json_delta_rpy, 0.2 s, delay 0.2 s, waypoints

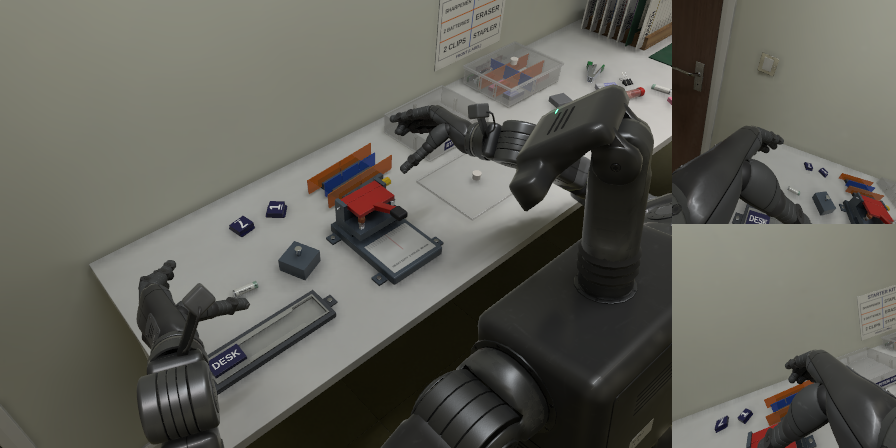R 533 -112 216, 57 64 -52, 81 -53 24, 92, tips 15 -12 123, 19 106 124, 4 85 123, -13 92 123, -28 99 105. L 412 360 270, 44 -76 -48, -89 -43 -13, 96, tips 15 12 123, 21 -106 124, 4 -106 125, -13 -107 122, -28 -104 102. Base. Camera -125 517 869, 59 -42 -69, -61 -79 -5

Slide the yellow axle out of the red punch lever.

{"right": {"position": {"x": 0.0, "y": 0.7, "z": 0.3}, "rotation": {"roll": 0.1, "pitch": 0.0, "yaw": 0.0}, "grip": 0.74, "thumb": {"thumb_x": -0.1, "thumb_y": 0.0, "thumb_z": 0.0}, "index": {"index_x": -3.5, "index_y": 0.1, "index_z": 0.1}, "middle": {"middle_x": 2.8, "middle_y": -41.4, "middle_z": -48.7}, "ring": {"ring_x": 2.2, "ring_y": -52.3, "ring_z": -55.5}, "little": {"little_x": 6.5, "little_y": -60.8, "little_z": -42.2}}, "left": {"position": {"x": 0.0, "y": 0.7, "z": 0.8}, "rotation": {"roll": 0.1, "pitch": -0.1, "yaw": 0.0}}, "base": {"forward": 0.4, "left": -0.6, "turn_left": 0.0}}
